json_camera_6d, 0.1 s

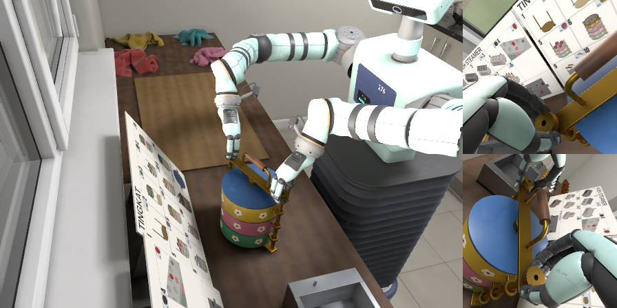R 1 -7 944, -5 77 63, 7 63 -77, 21, tips 12 21 105, 18 55 105, 3 55 105. L 118 93 831, -4 78 63, 69 -43 58, 21, tips 13 -20 104, 18 -55 106, 4 -53 105. Base. Camera 796, 5 -78 -62
{"right": {"position": [0.001, -0.007, 0.944], "rotation": [0.996, -0.003, 0.085, 0.067, 0.634, -0.770], "gripper": 0.021, "thumb": [0.012, 0.021, 0.105], "index": [0.018, 0.055, 0.105], "middle": [0.003, 0.055, 0.105]}, "left": {"position": [0.118, 0.093, 0.831], "rotation": [-0.721, -0.459, 0.520, 0.692, -0.431, 0.579], "gripper": 0.021, "thumb": [0.013, -0.020, 0.104], "index": [0.018, -0.055, 0.106], "middle": [0.004, -0.053, 0.105]}, "base": [0.000, 0.000, 0.000]}

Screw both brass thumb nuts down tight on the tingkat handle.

{"right": {"position": [0.002, -0.006, 0.943], "rotation": [0.943, 0.246, -0.224, -0.328, 0.579, -0.747], "gripper": 0.007, "thumb": [0.014, 0.035, 0.101], "index": [0.017, 0.047, 0.103], "middle": [0.003, 0.051, 0.104]}, "left": {"position": [0.118, 0.093, 0.831], "rotation": [-0.409, -0.590, 0.696, 0.912, -0.225, 0.344], "gripper": 0.006, "thumb": [0.013, -0.030, 0.102], "index": [0.017, -0.046, 0.103], "middle": [0.004, -0.051, 0.104]}, "base": [0.000, 0.000, 0.000]}
